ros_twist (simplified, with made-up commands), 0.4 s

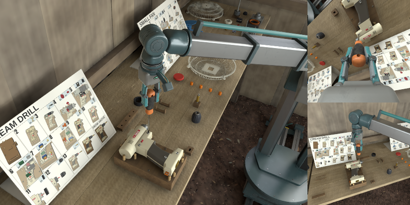R 679 -599 262, 0 0 -100, 88 -48 0, 31. Base. Camera 1345 -275 920, -67 -31 -67, -46 89 5

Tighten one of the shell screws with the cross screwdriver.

twist: {linear: {x: 0.000, y: 0.002, z: -0.010}, angular: {x: 0.00, y: -0.01, z: -0.24}}
gripper: {position: 0.022}
cmd_vel: {linear: {x: 0.000, y: 0.000}, angular: {z: 0.000}}
